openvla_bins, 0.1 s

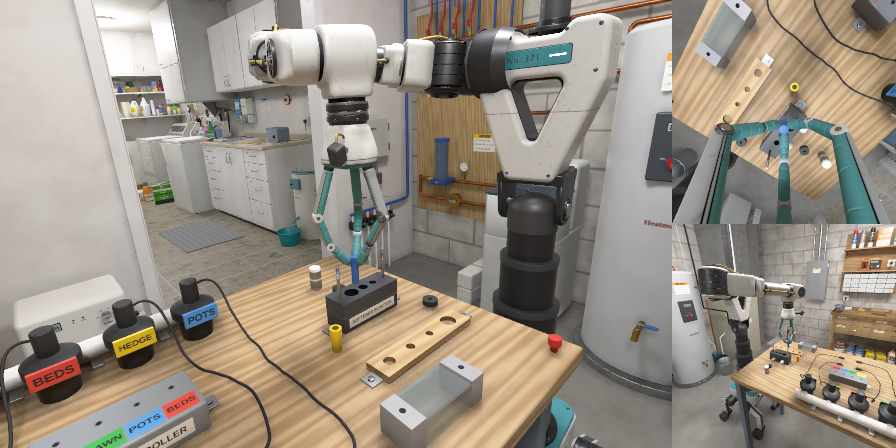R 29 51 593, 6 95 29, -73 -16 66, 11, tips 0 -12 199, 10 6 199, -10 6 199. Base. Camera 365, -7 -95 -30

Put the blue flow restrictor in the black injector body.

134 126 140 128 122 126 0 128 128 128 128 128 128 128 128 128 128 128 128
